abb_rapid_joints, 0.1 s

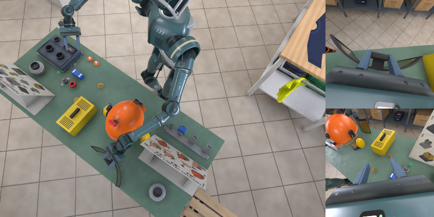R joints 94 57 -98 84 -45 48 -56, 579 -207 322, 33 73 -60, 91 -42 -1, 58. L joints 59 44 -46 48 -122 48 3, 693 492 180, 66 8 -74, 13 -99 1, 45. Torso joints 461. Base. Camera 569 769 1466, -23 -30 -93, -87 49 5
T_ROB_R: MoveAbsJ [94.2,57.0,-97.7,84.3,-45.0,48.4,-55.9], vmax, fine, tool0;
T_ROB_R: g_MoveTo 58.3;
T_ROB_L: MoveAbsJ [58.7,43.7,-45.6,47.6,-122.1,48.0,3.2], vmax, fine, tool0;
T_ROB_L: g_MoveTo 45.1;
Set_torso [460.5];
Set_base [0.0,0.0,0.0];

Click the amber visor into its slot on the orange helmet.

T_ROB_L: MoveAbsJ [60.6,45.2,-45.6,50.3,-122.2,51.2,4.5], vmax, fine, tool0;
T_ROB_L: g_MoveTo 35.2;
Set_base [0.0,-0.2,0.0];
